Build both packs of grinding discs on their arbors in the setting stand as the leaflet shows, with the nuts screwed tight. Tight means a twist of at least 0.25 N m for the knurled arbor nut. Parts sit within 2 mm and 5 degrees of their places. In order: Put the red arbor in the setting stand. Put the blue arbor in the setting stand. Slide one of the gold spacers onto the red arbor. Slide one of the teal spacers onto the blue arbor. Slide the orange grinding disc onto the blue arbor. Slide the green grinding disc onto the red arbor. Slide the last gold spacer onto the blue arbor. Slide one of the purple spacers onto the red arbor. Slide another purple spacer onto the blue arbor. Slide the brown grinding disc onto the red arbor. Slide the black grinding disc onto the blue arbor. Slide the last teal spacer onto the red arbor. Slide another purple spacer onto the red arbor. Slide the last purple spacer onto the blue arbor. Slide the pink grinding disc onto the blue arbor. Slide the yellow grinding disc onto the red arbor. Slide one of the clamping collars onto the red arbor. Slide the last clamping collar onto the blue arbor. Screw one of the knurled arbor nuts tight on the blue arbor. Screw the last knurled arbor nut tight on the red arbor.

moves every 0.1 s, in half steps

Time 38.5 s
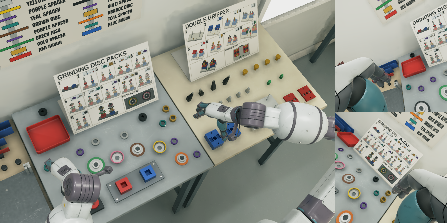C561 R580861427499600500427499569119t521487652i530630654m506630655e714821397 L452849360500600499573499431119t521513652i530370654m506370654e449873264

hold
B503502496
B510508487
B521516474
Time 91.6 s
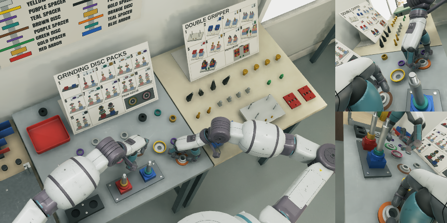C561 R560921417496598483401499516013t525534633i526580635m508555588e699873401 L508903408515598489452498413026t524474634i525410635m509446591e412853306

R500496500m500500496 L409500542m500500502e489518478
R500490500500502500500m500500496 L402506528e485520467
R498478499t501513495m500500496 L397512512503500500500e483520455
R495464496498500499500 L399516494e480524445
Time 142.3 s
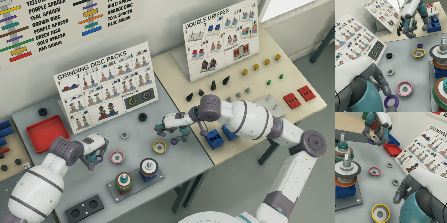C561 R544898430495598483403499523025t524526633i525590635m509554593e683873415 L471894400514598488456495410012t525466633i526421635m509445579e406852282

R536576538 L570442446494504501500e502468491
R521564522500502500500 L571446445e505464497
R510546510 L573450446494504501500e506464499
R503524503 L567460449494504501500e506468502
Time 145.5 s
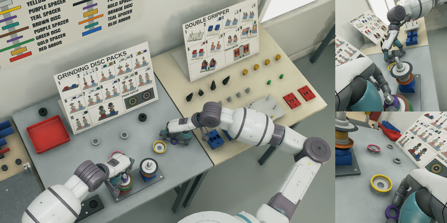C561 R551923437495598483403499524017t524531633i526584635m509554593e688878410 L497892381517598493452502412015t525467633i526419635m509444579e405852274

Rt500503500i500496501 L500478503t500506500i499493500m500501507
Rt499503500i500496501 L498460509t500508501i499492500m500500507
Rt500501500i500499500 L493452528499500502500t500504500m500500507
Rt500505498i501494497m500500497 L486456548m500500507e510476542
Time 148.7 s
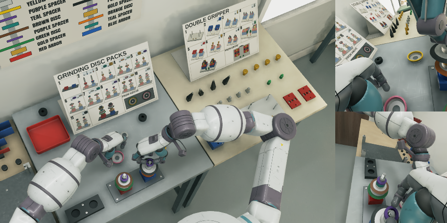C561 R522886396505598482400505499013t525534634i526579636m509556579e650868431 L488913413516598491451500413042t520484648i522399649m509445593e409860298

R498532499 L500532500t500500501
R500530500e510508498 L500530500t501501500
R500522500 L500520500t501501500
R500512500 L501512498
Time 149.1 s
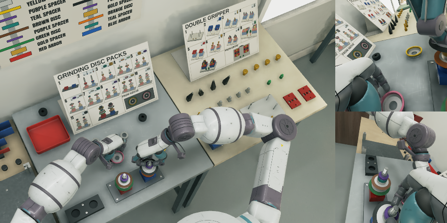C561 R522892396506598482400505499013t525534634i526579636m509556579e652870430 L488918413516598491451500413042t521484648i522399649m509445593e409863298

L500504500
hold
hold
hold
Rt500504499i501496499 L500510500499498502500t501497494i501504494
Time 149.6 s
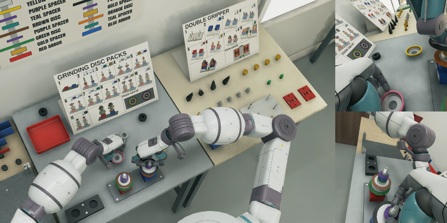C561 R522892396505598482400505499013t525534634i526579636m509556579e652870430 L488918413516598491451500413042t521484648i522399649m509445593e409863298

Rt499500500i500499500 L500518500t502495491i501505492
Rt500499500i500501500 L500514500500498500500t502496491i502505492e498498496
R500498500 Lt502496492i502504492
Rt501498500i500502500 Lt501496493i501504493
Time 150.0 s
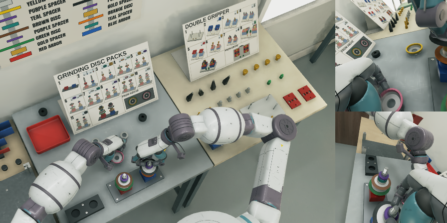C561 R522892396505598482400505499014t524534634i526580636m509556579e652870430 L488921413516598491453500412034t523479638i524405639m509445593e409863298

R502494501t500498500i499502500m500500501 L501500498t500497501i500503501m500500499
R504486508500502500500t500495500i499506500m500499506 Lt499494503i500507503m500501496
R509480520502506501500t500492501i499509499m500500507 Lt500490503i501511502
R519492544500508503500t499495500m500500507 L500496500t500490500m500500496
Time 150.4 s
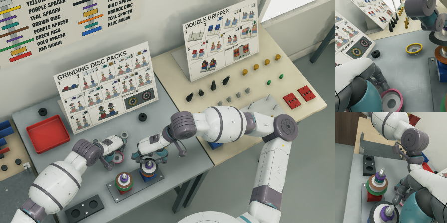C561 R523889399504598483400505502025t525527634i525588635m509556585e653869430 L488921413516598491453500412031t523478640i523406641m509446589e409863298

R528512567499510504500m500500507 L500490500500502500500t501489496i502510496m500500496
R535532580499512504500t500500499i500501500m500499506 L502476501t501489496m500500496
R537544584502512504500m500499505e561514473 L502460501m500500496
R535550580502510504500 L505434497m500500496
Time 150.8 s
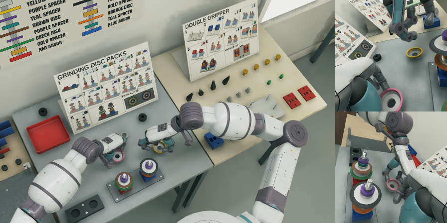C561 R530896416500598482400502510026t524526633i525590635m509555592e664872425 L488915413516598491452500412031t524477638i524406639m509446584e409861298

R533554574502510504500 L512412492
R527558561500510503500 L528402484m500500496e506452505
R520556548500508503500 L547400477e506444502
R513546529502506501500 L561408467e507444504
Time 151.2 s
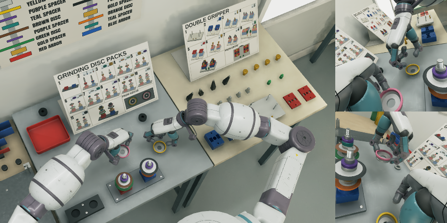C561 R535907428497598482401500516026t524526633i525590635m509554593e672876421 L496895409516598491452500412031t523477638i524406639m509446580e410852298

R505532512502504501500 L570416462t501490498i501510498m500498498e512446510
R502516501 L577424457
L581432455
L580448457
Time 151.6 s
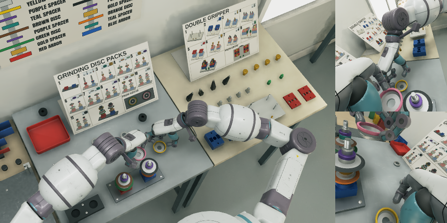C561 R535910428496598482401499517026t524526633i525590635m509554593e674878420 L510881402515598491452500412032t523477638i524406639m509444578e412842300

R500500500 L573466462e514466517
L551494472e511476512
L528514484
L509514495
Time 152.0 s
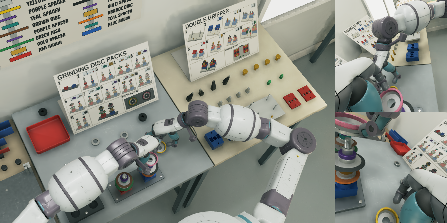C561 R535910428496598482401499517026t524526633i525590635m509554593e674878420 L521878395515598491452499412032t523477638i524406639m509444578e415837303

L501506498
hold
hold
Rt500498500i500502500 L500508500501500498500
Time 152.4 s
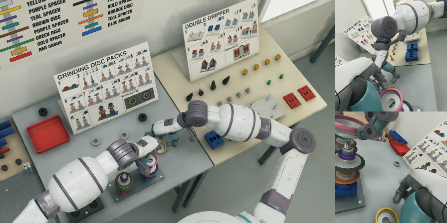C561 R535910428496598482401499517026t524526633i525590635m509554593e674878420 L521879395516598491452500412032t523477638i524406639m509444578e414837303

Rt498495505i498505505 L501516498
Rt497492511i498507510 L500524497501500498500
R500502500t495493514i497509514 L500526500
R500512500i498506509 L499530502
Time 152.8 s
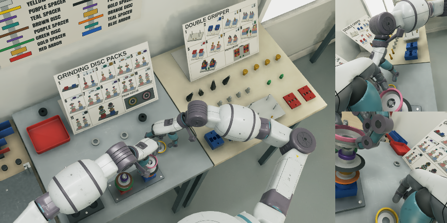C561 R535911428496598483401499517040t520517646i522600648m509554593e674878420 L521884395517598492452501412032t523477638i524406639m509444578e414840302

R500524500t499499504 L500528500
R500530500t500499501 L500526500
R500528500 L500522500e498504499
R500522500t501498500
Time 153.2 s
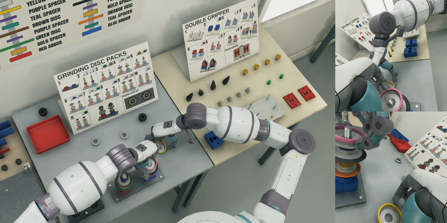C561 R535916428496598482401499517042t520516648i521601650m509554593e674880420 L521889395517598492452501412032t523477638i524406639m509444578e413843303

R500514500
L500500500
R500502500
hold
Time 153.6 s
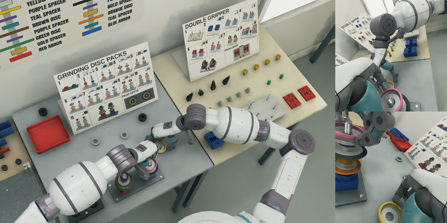C561 R535918428496598482401499517043t521515648i521601650m509554593e674881419 L521889395517598492452501412032t523477638i524406639m509444578e413842302

hold
R500508500t501501498i501498497 Lt501493499i501508499
R500516500502498501500t502505491i502495492 Lt500497500i500503500
Ri502495492 Lt500500501i500500501
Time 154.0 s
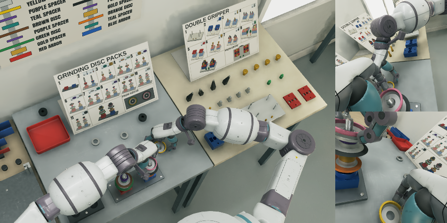C561 R535920428496598483401499516037t523518643i523597644m509554593e674881419 L521889395517598492452501412033t523478638i523405640m509444578e413842302

R500508500t501505492i501496492 Lt500501501i500500501
R500502500500500500500t501505492i501496493 Lt498500501i500499502
R500500500t500503497i500500501 L500500500t498500503i500499503
Rt500503502i500496502m500500499 L500498500t497503507i499498506
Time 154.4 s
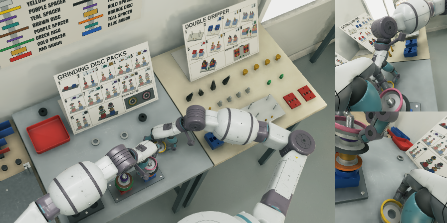C561 R535920428496598483401499516033t523522636i523596640m509554593e675881419 L521889395517598492452501412035t522479641i523403643m509444578e413842302

Rt500506503i501491501m500499496 L499494502t498508511i498494511m500501504
Rt501510501i502487497 L488484508t500507510i499497508m500502509
Rm500500496 L472478518i499497505m500502509
R500496500t501511497m500500496 L444488534t501501502i500499501m500500509
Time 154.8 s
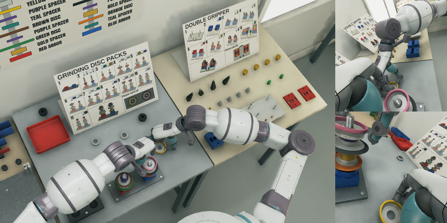C561 R535920428496598483401499516031t523522639i524593640m509554588e675881419 L517886398517598492452501412044t521487652i521398653m509446587e413842302

R500490500500502500500m500500496 L422506547t501501500m500500506e492522488
R499478502i501490497m500500496 L410522556t500501500e492528491
R500460500m500500496 L408530559m500500502e492530494
R497434497e491474508 L406538558499500502500e494532498
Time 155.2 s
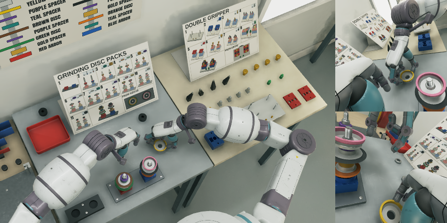C561 R535914428496598483401499517031t523522638i524594640m509554583e674880419 L499890409517598491452501413046t521488652i522397653m509446592e411848300

R494412492m500500497e485468511 L406542558e495530503
R486398483e475464518 L410544556e502530507
R476398470m500501498e464466522 L410548556e500532510
R463404454e452466527 L413550555e503536515
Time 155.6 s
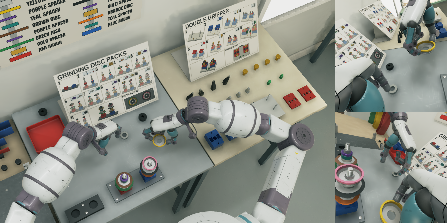C561 R531893424496598483401499517031t523523638i524594640m509555580e670873423 L480900421517598491451500413046t521488652i522397653m509446593e411855301

R453414441m500502498e442466530 L416554552e505534519
R443426430e432468532 L426558546e504532517
R438438424e425470532 L440558539
R435452418e419468529 L461548525
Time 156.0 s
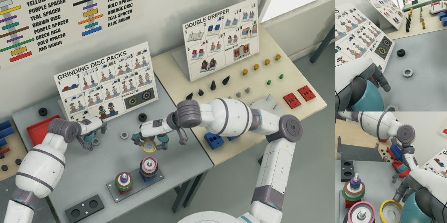C561 R520879409496598483401499517032t523523638i524594640m509556578e656866429 L465912429517598491451500413046t521488652i522397653m509446593e411862305

R433462414e416468527 L480534515
R431472410e413470524 L493520505500500503500
R430480412
R435496418
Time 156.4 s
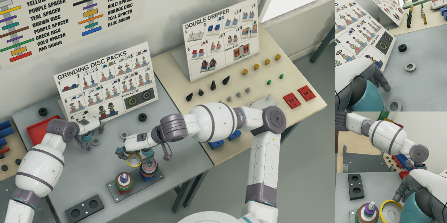C561 R505873390496598483401499517032t523523638i524594640m509556578e637859434 L464915431516598491451500413046t521488652i522397653m509446593e412864306

R445510429
R463522454
R481524476
R495518493
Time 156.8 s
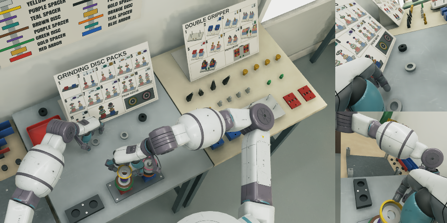C561 R498878382496598483401499517032t523523638i524594640m509556578e625859436 L464915431516598491451500413046t521488652i522397653m509446593e412864306

hold
hold
hold
R500506497e507498501 Lt500499499i500501497
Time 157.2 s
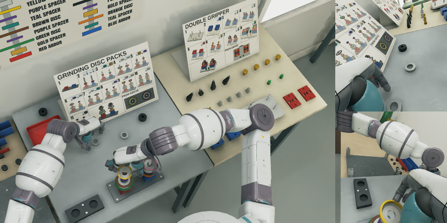C561 R499878382496598482401499517032t523523638i524594640m509556578e626860436 L464915431516598491451500413046t521488652i522397653m509446593e412864306

R501514496 Lt501496493i501505491
R501522496 Lt502492486i502507486
R501526498 Lt502490483i501504492
R499528502 Lt501495490i501503492
